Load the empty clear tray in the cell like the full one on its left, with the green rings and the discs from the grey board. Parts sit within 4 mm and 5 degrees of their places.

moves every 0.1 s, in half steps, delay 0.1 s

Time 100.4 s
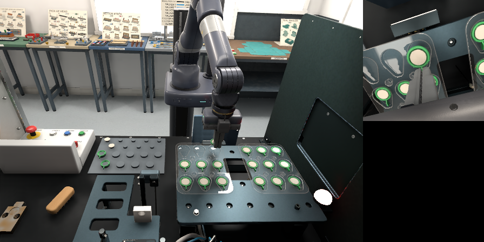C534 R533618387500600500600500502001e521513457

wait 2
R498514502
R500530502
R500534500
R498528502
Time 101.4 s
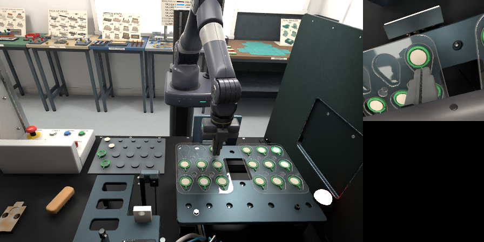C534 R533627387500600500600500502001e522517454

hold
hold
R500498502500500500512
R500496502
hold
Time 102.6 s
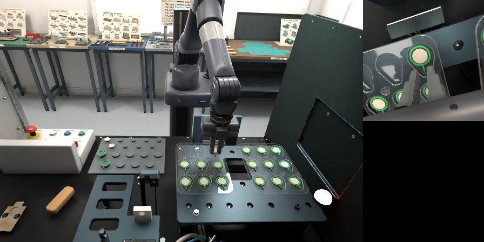C534 R531623388500600500600500502023e520514456

R422474535
R405484542
R403494543
R401500543
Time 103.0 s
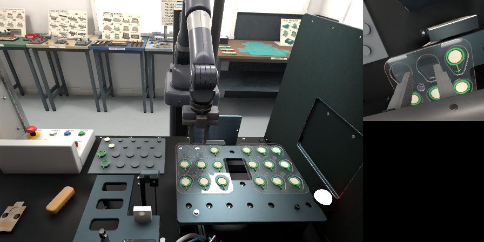C534 R512620396500600500600499502035e511508463

R401502543
R401504543
R403510543
R405518542
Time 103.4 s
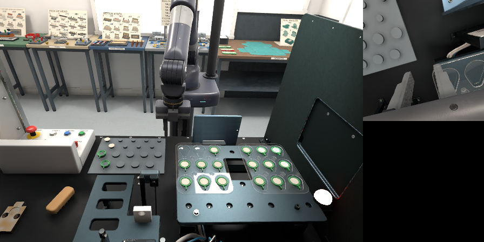C534 R491621405501600500600499502035e502505467

R405524542
R406528540498500502500
R408534538
R410538538
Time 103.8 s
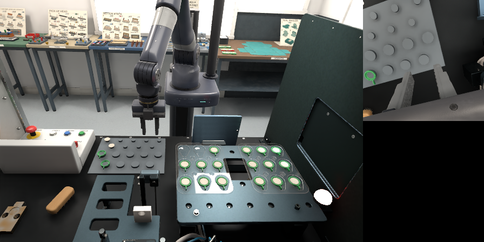C534 R471627414500600499600500502035e491506468

R410540540
R408538540
R408538540
R410540540
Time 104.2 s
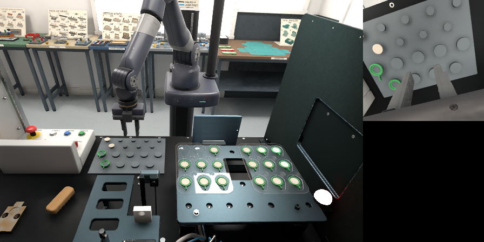C534 R453635422500600500600500502035e482510468

R412542538
R416548536
R426556533
R449554521
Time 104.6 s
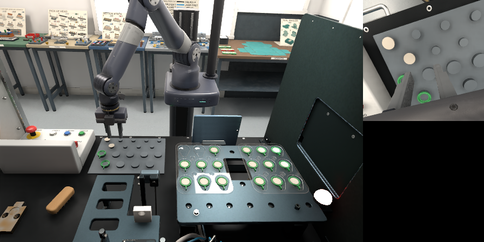C534 R435645430501600500600499502035e469517468

R475544512
R490524505
R498508502
hold
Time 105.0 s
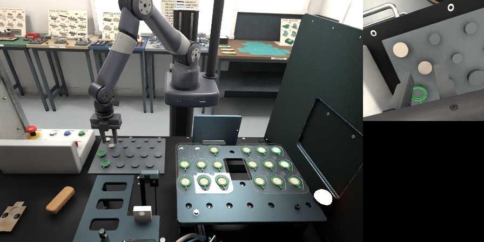C534 R430653432500600500600500502035e462524466

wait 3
R502498500
R504498500
hold
hold
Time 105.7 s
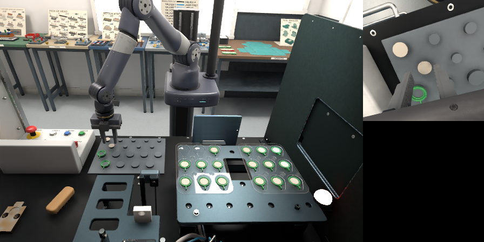C534 R430653432500600500600500502035e462524466

hold
R502512500
R502524502
R502524502
R500516502
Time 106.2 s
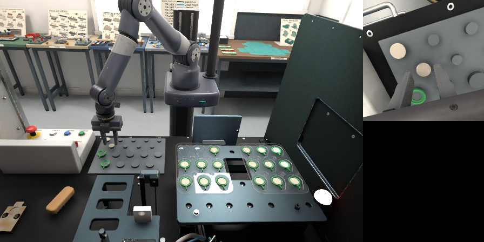C534 R430656432500600500600500502035e461526464

hold
hold
R500498500500500500487
hold
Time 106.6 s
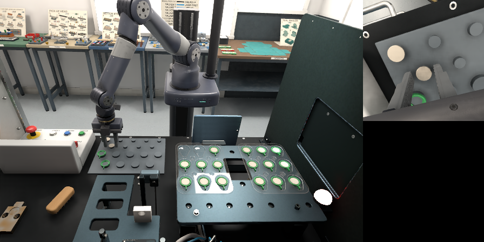C534 R430658432500600500600500502035e460527464

hold
hold
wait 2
R501486492
R502472476
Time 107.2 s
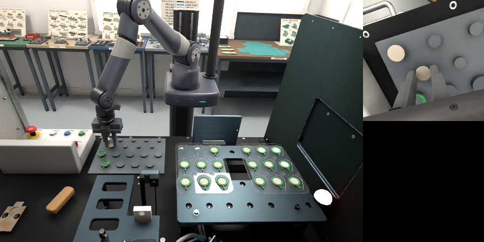C534 R430658432500600500600500502024e460527464

R503472450
R503480426
R504492412
R504498412500498500500
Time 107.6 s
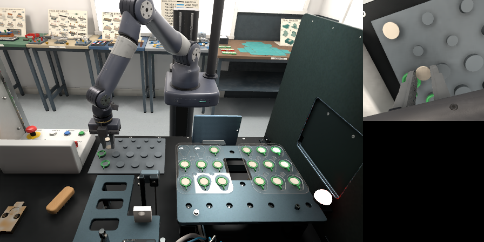C534 R430653421500600500600500502024e464527461

R505500429
R503500452
R500500476
R502500494
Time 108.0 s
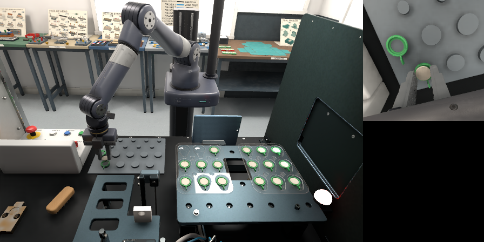C534 R431653405500600500600500503024e466535454

hold
hold
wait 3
R498498502
hold
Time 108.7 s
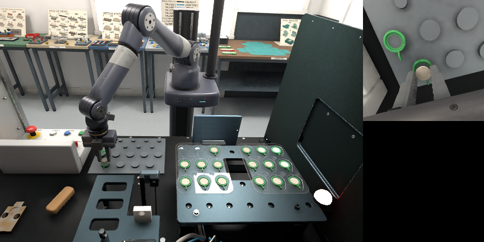C534 R431653405500600500600500503024e466534454

hold
hold
R500508502
R500516502
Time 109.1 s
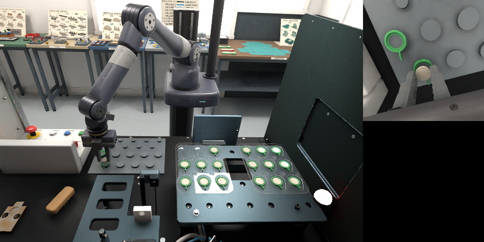C534 R431654405500600500600500503024e465535454

R500516502
R500510502
R500504502
hold
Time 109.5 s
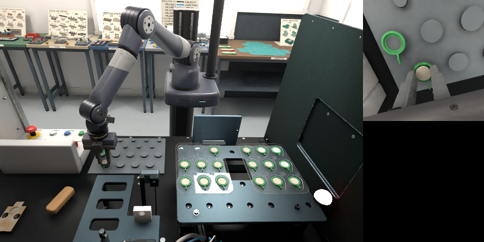C534 R431657405500600500600500503024e465537453

hold
R502498500500502500500
hold
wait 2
R500498502500500500506
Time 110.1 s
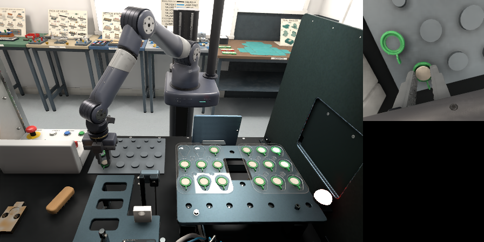C534 R431657405500600500600500502024e465537453

hold
hold
hold
hold
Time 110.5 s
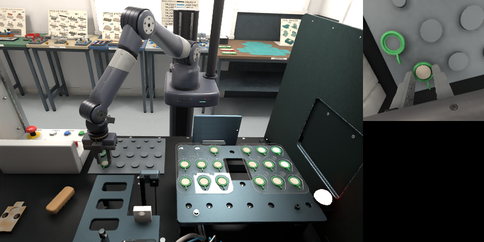C534 R431657405500600500600500502030e465537453

hold
R501498492500498500496
R503496482500494500487
R504498476500492500500
R504500474498492500496
R503500480
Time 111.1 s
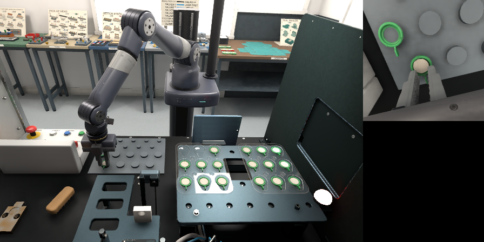C534 R431656401500600500600500506013e466539451

R501498490
hold
R502500500
R500500500500500502487
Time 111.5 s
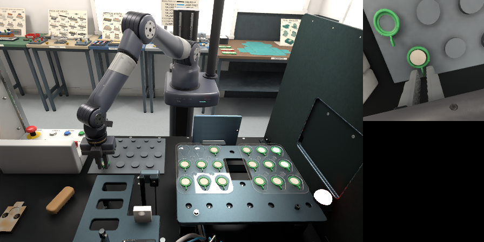C534 R431656398500600500600500507013e466540450

hold
R500498502500500500500
hold
hold
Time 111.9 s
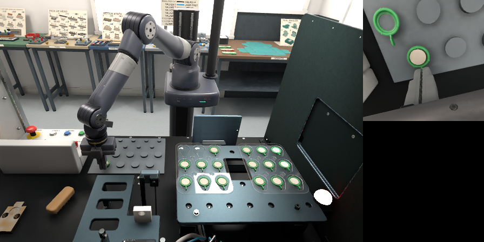C534 R431657398500600500600500507001e466540450

hold
R504478502
R512454501
R530430498
R552422497500502500500
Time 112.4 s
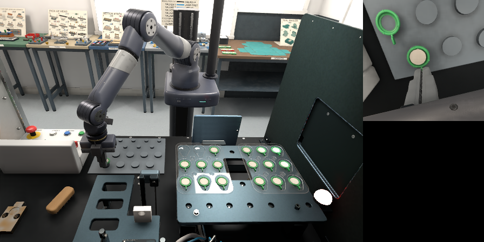C534 R433650398500600500600500507001e469534452

R574424493
R586436492
R594444492502502498500
R598448490
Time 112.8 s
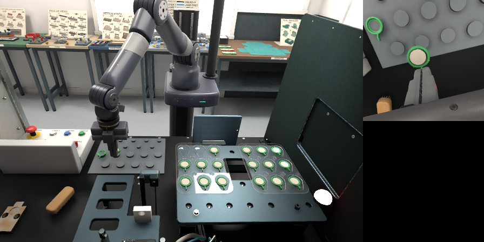C534 R449635396499600500600501506001e481522455

R598452490500502500500
R598452492500502500500
R598452492
R600454489500502498500
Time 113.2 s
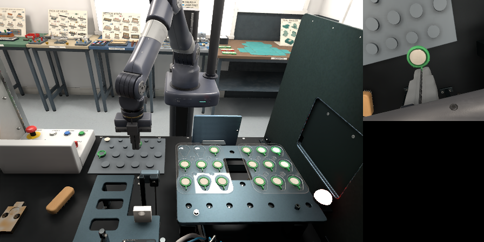C534 R470625394499600500600501505001e493514458

R602462489
R604472491500502500500
R606482489500502500500
R608490489
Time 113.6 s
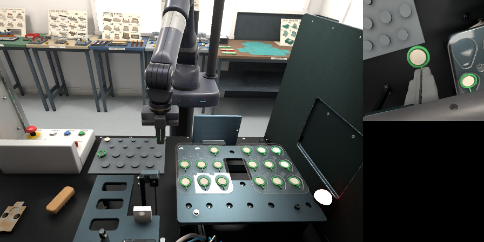C534 R489618391499600500600501503001e501511460

R606498489500502498500
R602504489
R582506493
R556504496
